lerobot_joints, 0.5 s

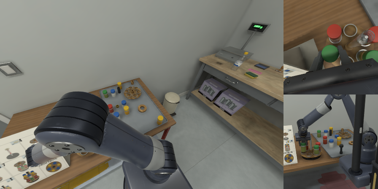R joints -64 39 88 -39 49 97, 373 393 115, 50 -7 -86, -14 -99 0, 41. Torso joints 501. Base. Camera 13 119 708, 63 -32 -71, -45 -89 0
{"j1.pos": -63.8, "j2.pos": 39.1, "j3.pos": 88.5, "j4.pos": -39.2, "j5.pos": 49.4, "j6.pos": 97.2, "grip.pos": 37, "t1.pos": 500.5, "forward.pos": 0.0, "left.pos": 0.0, "turn_left.pos": 0.0}

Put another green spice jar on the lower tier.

{"j1.pos": -63.8, "j2.pos": 40.0, "j3.pos": 88.9, "j4.pos": -40.0, "j5.pos": 48.3, "j6.pos": 98.4, "grip.pos": 29, "t1.pos": 500.5, "forward.pos": 0.0, "left.pos": 0.0, "turn_left.pos": 0.0}
